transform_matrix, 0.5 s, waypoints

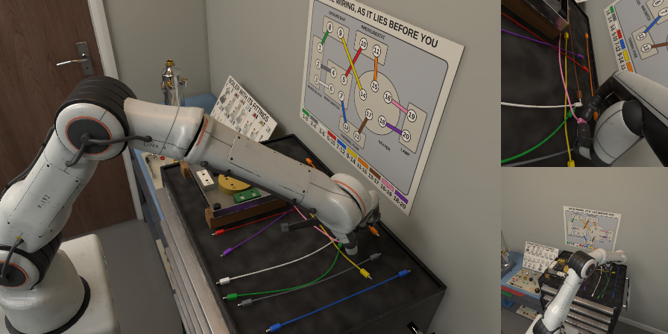R 727 -165 29, 30 -15 -94, 53 85 3, 0, tips 25 52 154, 26 80 157, 9 63 94, -14 59 83, -31 58 75. Base. Camera 238 -651 740, 34 72 -60, 91 -42 0
matrix: -0.792 0.530 0.304 0.727 0.508 0.847 -0.153 -0.165 -0.339 0.034 -0.940 0.029; gripper: 0.000; thumb: 0.025 0.052 0.154; index: 0.026 0.080 0.157; middle: 0.009 0.063 0.094; ring: -0.014 0.059 0.083; little: -0.031 0.058 0.075
base: 0.000 0.000 0.000

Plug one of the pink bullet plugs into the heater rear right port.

matrix: -0.738 0.611 0.287 0.669 0.585 0.791 -0.180 -0.149 -0.337 0.035 -0.941 0.039; thumb: 0.024 0.055 0.153; index: 0.027 0.076 0.155; middle: 0.009 0.063 0.092; ring: -0.014 0.060 0.082; little: -0.030 0.058 0.075
